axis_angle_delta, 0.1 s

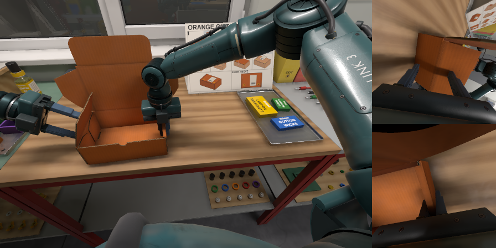R 493 -65 826, 1 0 -100, -13 -99 0, 9. L 526 186 892, -11 -81 -58, -8 -57 82, 72. Base. Camera 108 -24 1209, 70 -21 -68, -29 -96 0

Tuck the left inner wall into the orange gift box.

right position: -0.1 0.0 -0.6; rotation: -0.34 0.92 0.21 0.5; gripper: 0.8
left position: -0.2 -2.2 -1.3; rotation: 0.99 -0.02 -0.12 1.8; gripper: 7.2
base: 0.0 0.0 0.0
